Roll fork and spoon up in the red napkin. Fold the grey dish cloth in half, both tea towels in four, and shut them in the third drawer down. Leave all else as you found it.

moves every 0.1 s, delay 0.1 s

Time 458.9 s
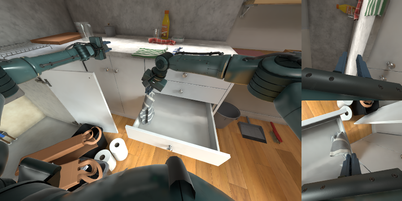C543 R495589361466590526414459530003e571528298 L435543425529508595497600492026e397535301 E512542

hold
hold
hold
hold
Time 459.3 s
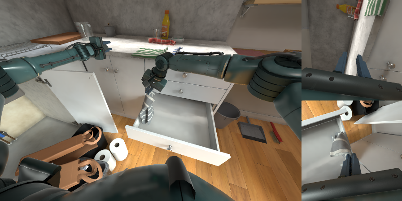C543 R495589361466590526414459530003e571528298 L435543425529508595497600492026e397535301 E512542

hold
hold
R500499501500499503500
R499498502501498507500
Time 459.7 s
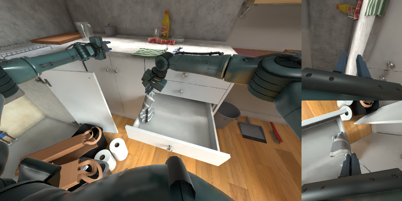C543 R495588361465590526414458530003e571528298 L435543425529508595497600492026e397535301 E512542

R499498502502498510500
R498497502503498511500
R498497503503498513500
R497497502504498514500
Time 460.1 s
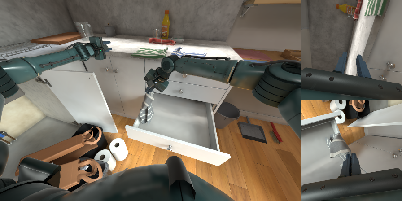C543 R494587362449582527422443526003e579533297 L435543425529508595497600492026e397535301 E512542

R497498502504497516500e520519495
R498497502504497517500
R499497503505498518500
R498497502505498519500
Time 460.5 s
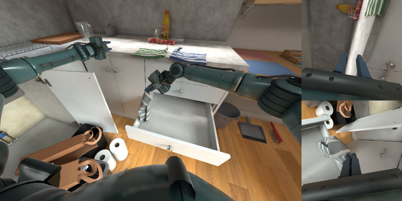C543 R494586363433568528435427520003e585540296 L435543425529508595497600492026e397535301 E512542

R499498501505498519500
R501500501505499517500
R502502500505499516500
R502502500505499515500
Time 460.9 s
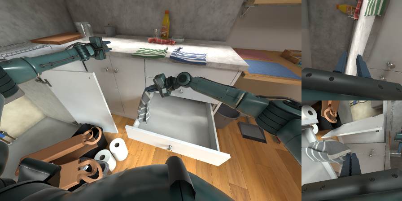C543 R493586363417546531456411514003e591555292 L435544425529508595497600492026e397535301 E512542

R502503500504499513500
R502503500504499512500e499527490
R502503499503499511500
R503502500503500509500
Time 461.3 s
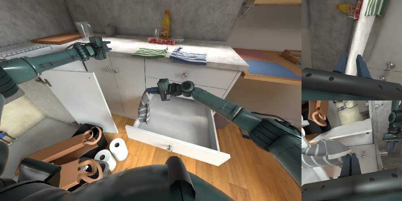C543 R494587363409526531475403508003e592571287 L435543425529508595497600492026e397535301 E512542

R501501500502500505500
hold
hold
hold
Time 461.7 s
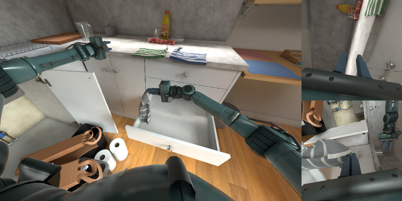C543 R495587363408521532480402506003e591574285 L435543425529508595497600492026e397535301 E512542

R500500499
hold
hold
hold
hold
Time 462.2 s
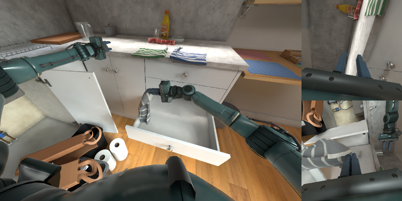C543 R495587363408521532479402506003e591574285 L435543425529508595497600492026e397535301 E512542

hold
hold
hold
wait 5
R496490501500501499500
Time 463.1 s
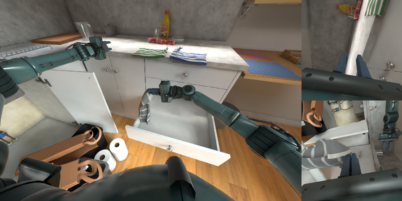C543 R495587363408521532479402506003e591574285 L435543425529508595497600492026e397535301 E512542

R493481502499503497500
R491476502499504496500
R490478502500504496500
R488481503500503495500
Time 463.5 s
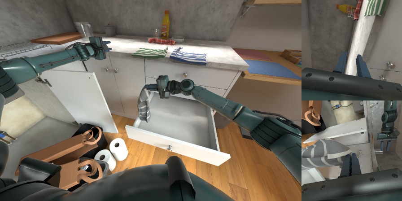C543 R491579364411527536474404508003e592565289 L435543425529508595497600492026e397535301 E512542

R486484504499503495500
R485488504499504495500e493467511
R483493504500504495500e488467512
R479497506500504495500
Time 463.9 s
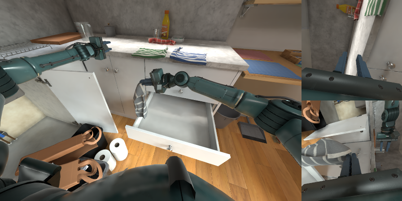C543 R486574365414533540468406510003e590555293 L435543425529508595497600492026e397535301 E512542

R474500508500503495500
R469501510500503495500
R466501510500504495500
R468502510500504495500e461476508
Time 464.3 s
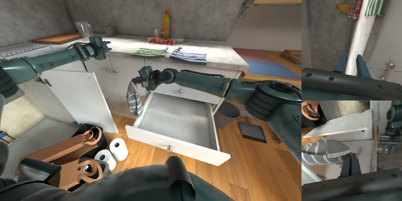C543 R472574369420540544461409512003e575542298 L435544425529508595497600492026e397535301 E512542

R473502509500504495500
R482503506499503495500
R490505503500502496500
R496513501500502497500
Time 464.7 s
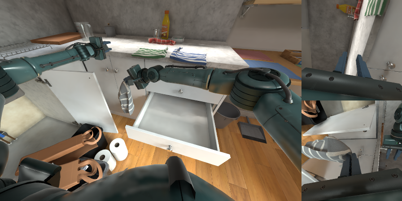C543 R464575371424545547456411514003e565536300 L435544425529508595497600492026e397535301 E512542

R498522500
R498530500500501498500
R499535501
R499538500500500498500e492521500
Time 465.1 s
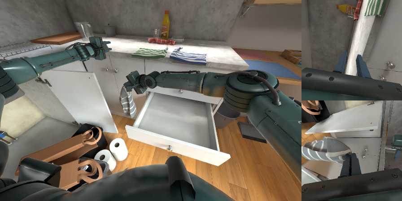C543 R462587371426547549454412514003e560540300 L435544425529508595497600492026e397535301 E512542

R500537500e493521499
R501534500499501498500e493521499
R501532500499501498500e494522498
R501528500499500498500e495520497
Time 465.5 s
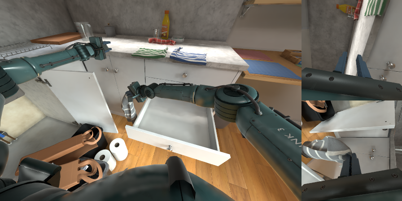C543 R463602371428549549452414515003e558550299 L435543425529508595497600492026e397535301 E512542

R502526499499500497500e495517497
R504524499499500497500e497514497
R505523499499500497500
R506523498499500497500
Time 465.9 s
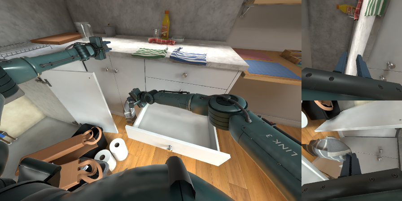C543 R464611371429552548449415516003e556555298 L435543425529508595497600492026e397535301 E512542

R506522498499500497500
R506521498
R506520498499500498500
R504512499
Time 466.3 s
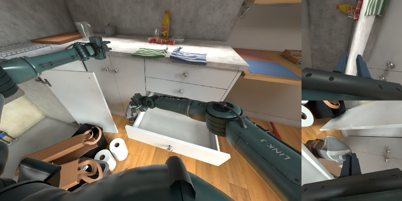C543 R466620370431554548446417517003e556561297 L435543425529508595497600492026e397535301 E512542

hold
hold
hold
hold
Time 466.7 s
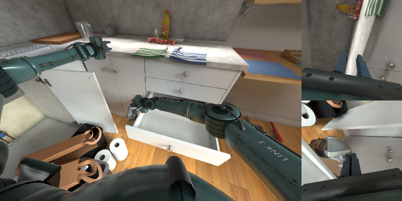C543 R467622370431555547446418517003e556563296 L435543425529508595497600492026e397535301 E512542

hold
hold
hold
hold
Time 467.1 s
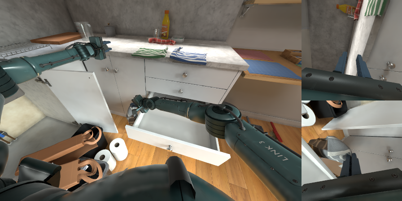C543 R467622370431555547446418517003e556563296 L435543425529508595497600492026e397535301 E512542

hold
hold
hold
hold
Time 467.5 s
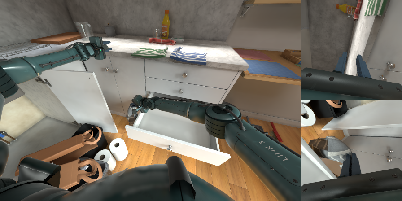C543 R467622370431555547446418517003e556563296 L435543425529508595497600492026e397535301 E512542

hold
hold
hold
hold
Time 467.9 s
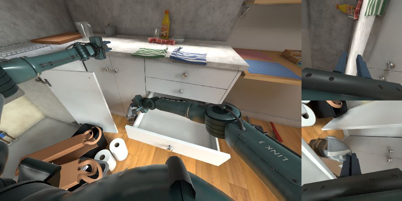C543 R467622370431555547446418517003e556563296 L435543425529508595497600492026e397535301 E512542

hold
hold
hold
R501501500
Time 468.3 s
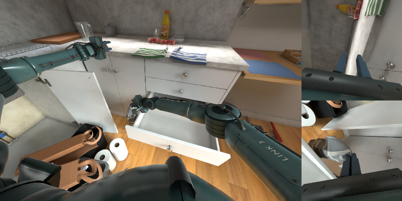C543 R467622370431555547446418517003e556563296 L435543425529508595497600492026e397535301 E512542

R505504499500500499500
R510507497499500498500
R512507496499500497500
R512506495498499498500
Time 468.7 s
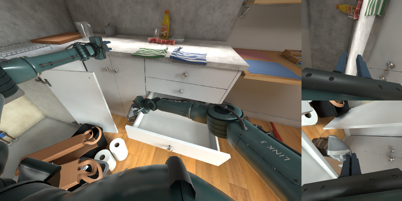C543 R470624369433557547444419518003e558563296 L435543425529508595497600492026e397535301 E512542

R512506495498499498500
R513506496498499498500
R513505496498499497500
R514504496e509492502
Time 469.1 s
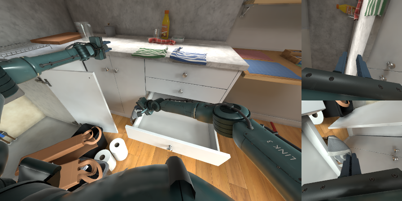C543 R475626367434560545441421519003e562562297 L435543425529508595497600492026e397535301 E512542

R513503495499500498500e510490502
R514503495498500497500e511493501
R514503495498499497500e511495500
R514501496498499497500e511494500
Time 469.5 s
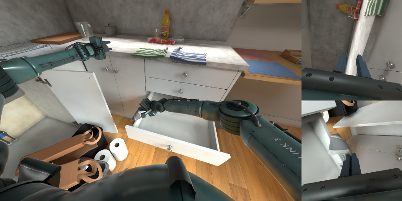C543 R481628365436564543438424521003e567560297 L435543425529508595497600492026e397535301 E512542

R514501495498499498500e511493500
R514500494498499498500e512493500
R516497495498499498500
R515496494497499498500
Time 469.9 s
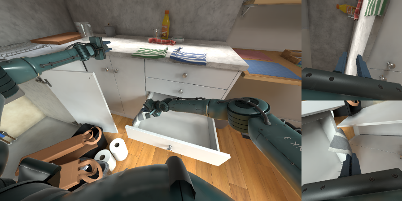C543 R487628363437567541436426521003e572557297 L435543425529508595497600492026e397535301 E512542

R515494495498499497500
R515492495498500497500
R516491495498500498500
R516491495498499498500
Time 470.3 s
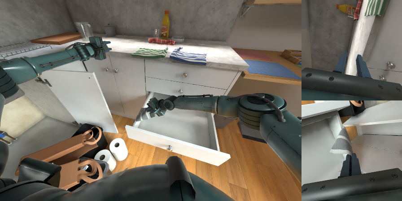C543 R495625361440570538433430524003e579552297 L435543425529508595497600492026e397535301 E512542

R515491494497499498500
R514490494497499498500e513487497
R515490495498499497500
R514490495498499497500
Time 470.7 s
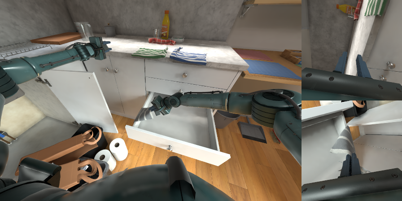C543 R500621359441573535431432525003e584548296 L435543425529508595497600492026e397535301 E512542

R513489495498499497500
R513487496498500497500
R513487496498500497500
R512487496498499497500
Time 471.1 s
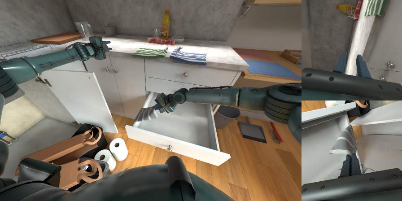C543 R506616357444576533428436526003e588543295 L435543425529508595497600492026e397535301 E512542

R512489496498499498500
R512490496498499498500
R512493496498499498500
R511495495499499497500e507490496
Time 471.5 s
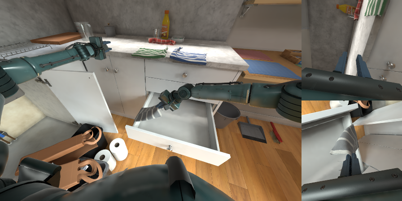C543 R511612356446579530425439527003e593540293 L435543425529508595497600492026e397535301 E512542

R512498495499500497500e505490497
R513499496499500498500
R513501496498500498500
R513500496
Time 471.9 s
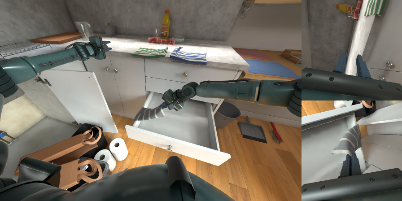C543 R517610354449581528423442527003e596536291 L435543425529508595497600492026e397535301 E512542

R513501495499499498500
R514503495499499498500
R513503496498500498500
R512503496
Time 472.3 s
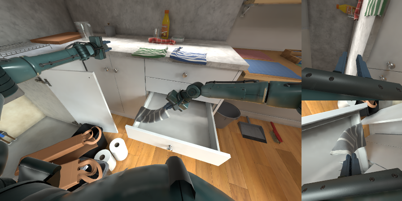C543 R522611352451583527422444527003e600536289 L435543425529508595497600492026e397534301 E512542

R507501497
R503501499
hold
R500500500
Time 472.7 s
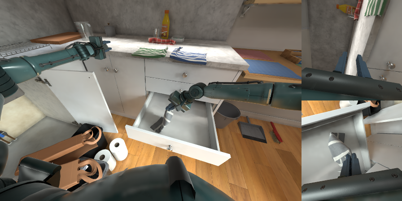C543 R525612352451583526421445528003e602536288 L435543425529508595497600492026e397535301 E512542

hold
hold
hold
hold
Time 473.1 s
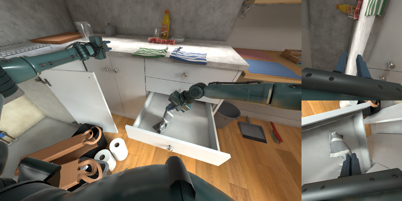C543 R525612351451583526421445528003e602536288 L435543425529508595497600492026e397535301 E512542

hold
hold
hold
hold
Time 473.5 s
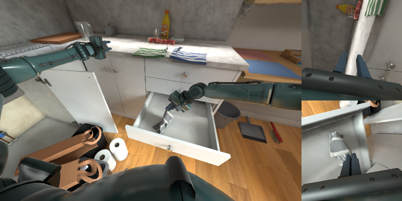C543 R525612351451583526421445528003e602536288 L435543425529508595497600492026e397535301 E512542

hold
hold
hold
hold
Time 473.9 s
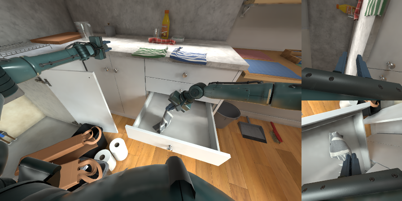C543 R525612351451583526421445528003e602536288 L435543425529508595497600492026e397535301 E512542

hold
hold
hold
hold
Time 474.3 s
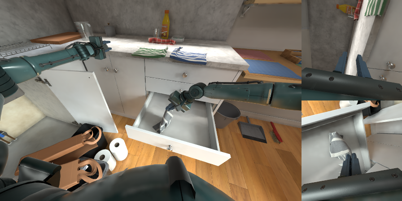C543 R525612351451583526421445528003e602536288 L435543425529508595497600492026e397535301 E512542

hold
hold
hold
hold
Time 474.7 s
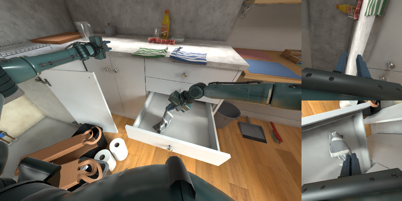C543 R525612351451583526421445528003e602536288 L435543425529508595497600492026e397535301 E512542

hold
R504505499500500499500e500498500
R508510498e503501498
R510512497e506504496
R511512497499500499500e505507497
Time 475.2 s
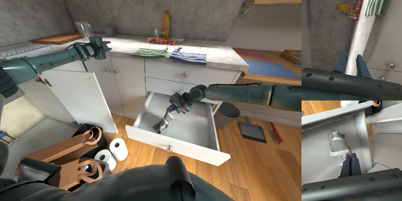C543 R527615351452584526421446528003e602537288 L435543425529508595497600492026e397535301 E512542

R510512497e504504497
R510512497e505506497
R511512496e506506496
R512512496499500499500
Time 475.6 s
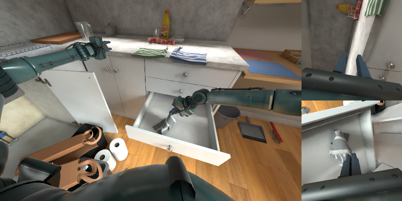C543 R532620350452584526420446528003e604540287 L435543425529508595497600492026e397535301 E512542

R512514496
R512514496499501499500
R513514496500501499500
R513514496
